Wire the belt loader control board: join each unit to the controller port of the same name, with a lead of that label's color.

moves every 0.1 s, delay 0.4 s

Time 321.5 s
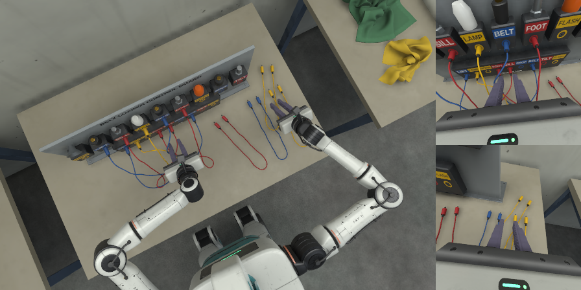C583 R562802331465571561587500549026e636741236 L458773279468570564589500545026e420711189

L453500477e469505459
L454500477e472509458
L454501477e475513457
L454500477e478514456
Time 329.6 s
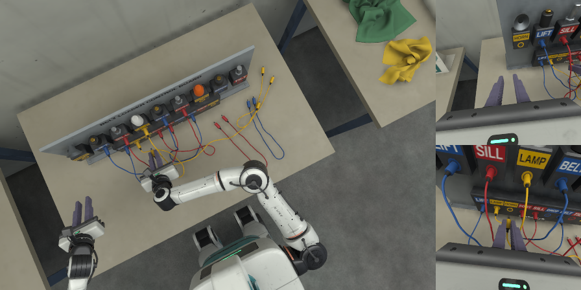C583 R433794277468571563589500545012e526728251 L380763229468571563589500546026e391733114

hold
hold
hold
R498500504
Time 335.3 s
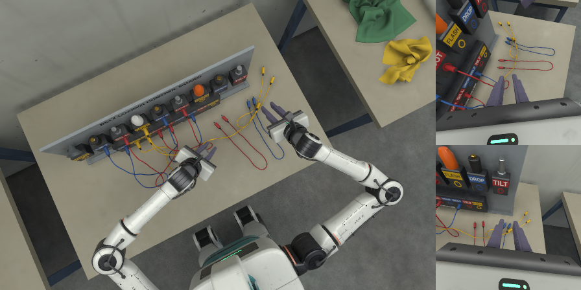C583 R551764318468571563589500546026e635737237 L496777281533584544579501438023e425723198

R523498510 L514532513501501500500
R511499505 L512531512
R503500502 L511532510
R500500500 L510527509
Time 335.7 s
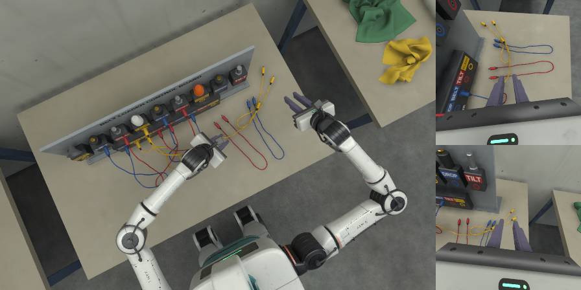C583 R571763327468571563589500546026e639741231 L507791290539585535568499427023e437734206

L507521507
L504512504
hold
hold
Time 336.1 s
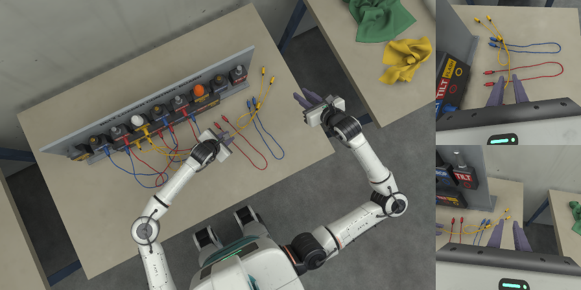C583 R575762329468571563589500546026e639741230 L513805294539585536568500427023e444742209

hold
hold
L502506503
L505512505
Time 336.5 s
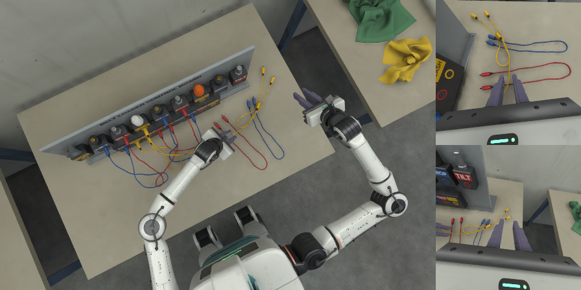C583 R575762329468571563589500545026e639741230 L514810296539585536568500427023e446744210

L508515506
L507515507
L506514506
L505511504
L503506502
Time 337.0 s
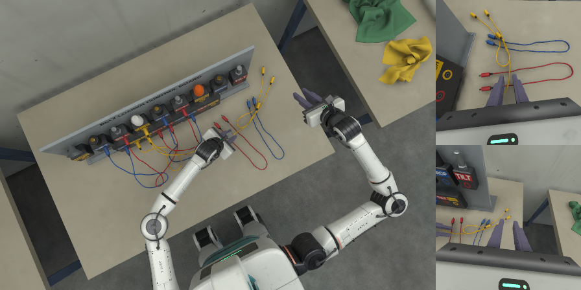C583 R575762329468571563589500545026e639741230 L516814298539585536568500427023e449747211

hold
hold
L499500500500500500477
hold
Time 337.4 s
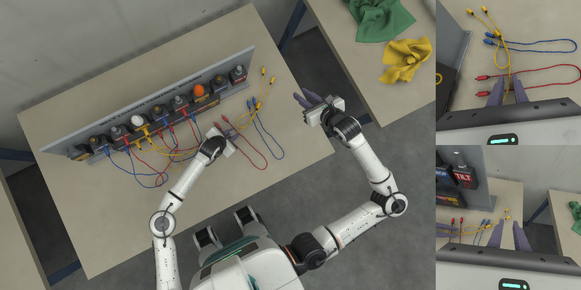C583 R575762329468571563589500545026e639741230 L518818300539585536568500427023e454750211

hold
hold
hold
hold
hold
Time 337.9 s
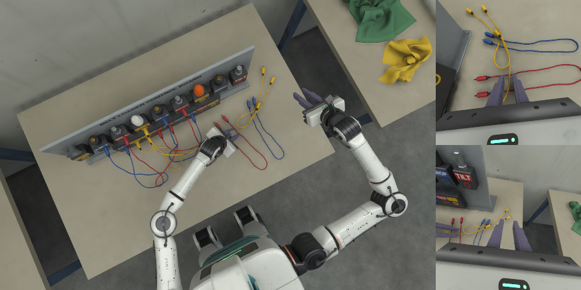C583 R575762329468571563589500545026e639741230 L518818300539585536568500427017e454750211

hold
L502489499
L503478497
L504473495
L504473495
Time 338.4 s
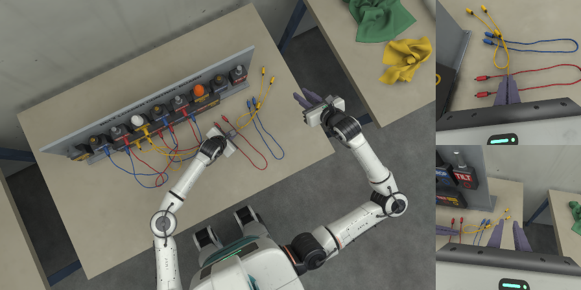C583 R575762329468571563589500545026e639741230 L518818299539585536568500427002e454750211

L502471495
L501470495
L500468495
L499467495
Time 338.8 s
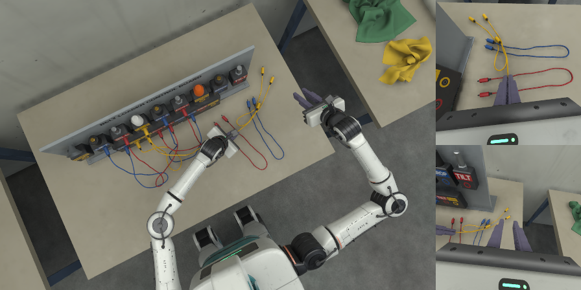C583 R575762329468571563589500545026e639741230 L520808298539585536568500427002e452744211

L498467494
L497467493
L495467491e492478495
L494468489
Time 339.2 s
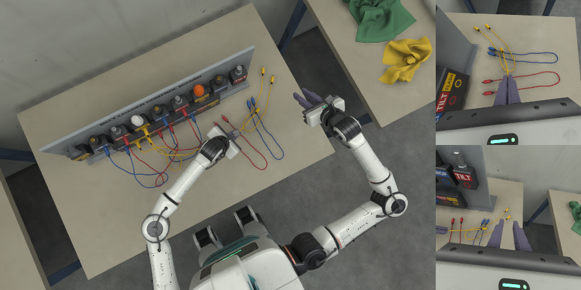C583 R575762329468571563589500545026e639741230 L519792295539585536568500427002e449736210

L491470487
L491472486
L491477487
L493482490
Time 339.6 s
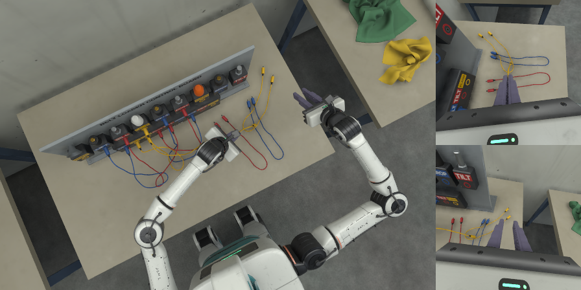C583 R575762329468571563589500545026e639741230 L517780292539585536568500427002e445727208

L496490495
hold
hold
hold
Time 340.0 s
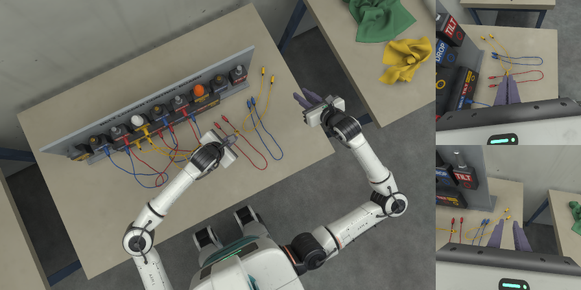C583 R575762329468571563589500545026e639741230 L514769286539585536568500427002e440721205

hold
hold
hold
hold
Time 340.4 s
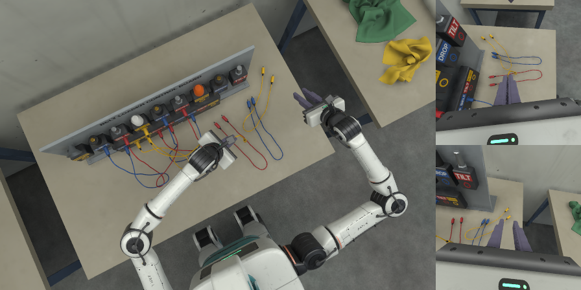C583 R575762329468571563589500545026e639741230 L514768286539585536568500427002e440721204

L492501492500499500500
L483502484500498500500
L478502480500497499500
L478505479500497499500
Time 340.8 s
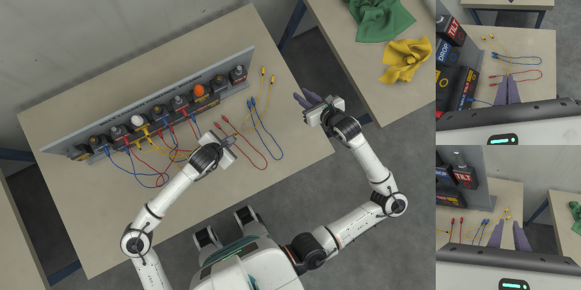C583 R575762329468571563589500545026e639741230 L514768286539585536568500427002e440721204

L480510478500496500500
L482515477500496500500
L486521477500496500500
L488527478499496500500
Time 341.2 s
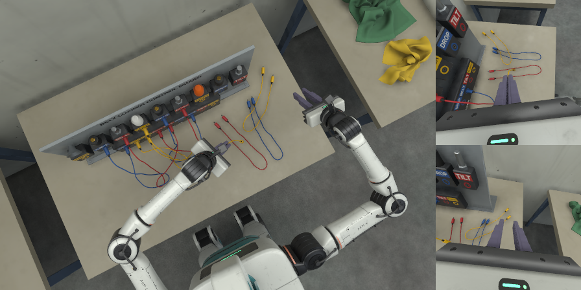C583 R575762329468571563589500545026e639741230 L506770278538584538571500430002e428720198

L490529479499497500500
L490529479500497500500
L490529479500496500500e486504489
L490529479500496500500e488503490
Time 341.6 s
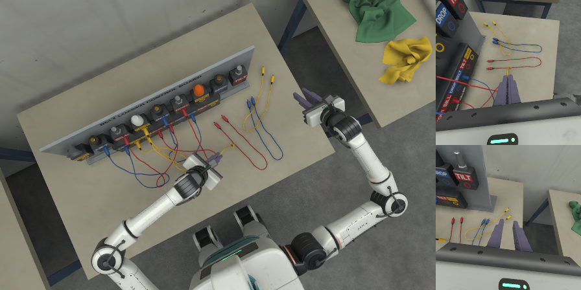C583 R575762329468571563589500545026e639741230 L499780267535584541576500435002e418721192

L490528481500496500500
L490527483500496499500
L491526484500497500500
L491524485500497500500
